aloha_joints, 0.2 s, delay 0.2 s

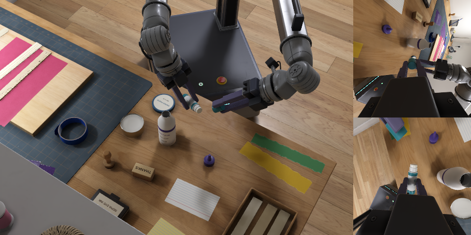R joints 12 123 123 22 -84 -35, 725 -223 81, 18 34 -92, 40 -89 -25, 22. L joints -11 207 235 49 -99 1, 807 -159 146, -30 -70 -65, -12 -65 75, 23. Torso joints 573. Camera 1498 -409 1116, -57 11 -81, 21 98 -2
[-0.194, 0.207, 0.235, 0.851, -1.729, 0.009, 0.28, 0.208, 0.123, 0.123, 0.377, -1.462, -0.610, 0.28, 0.573]

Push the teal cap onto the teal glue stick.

[-0.196, 0.208, 0.236, 0.912, -1.843, 0.007, 0.01, 0.279, 0.116, 0.116, 0.560, -1.422, -1.224, 0.00, 0.573]
